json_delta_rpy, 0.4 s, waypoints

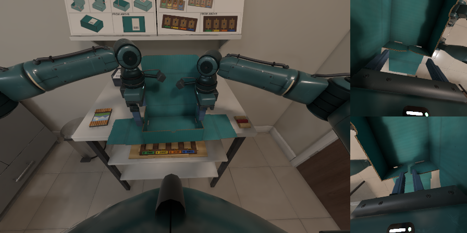R 483 -113 73, 0 -1 -100, 100 4 0, 20. L 470 116 105, 1 0 -100, -100 -3 -1, 99. Base. Head -1 44. Camera 110 -2 432, 72 -2 -70, -2 -100 0

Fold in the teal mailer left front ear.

{"right": {"position": {"x": -0.4, "y": 0.2, "z": -7.5}, "rotation": {"roll": -0.3, "pitch": 0.0, "yaw": -0.1}, "grip": 0.19}, "left": {"position": {"x": -4.0, "y": -1.9, "z": -32.0}, "rotation": {"roll": -0.1, "pitch": 0.2, "yaw": 0.4}}, "base": {"forward": 0.4, "left": 0.1, "turn_left": 0.0}}
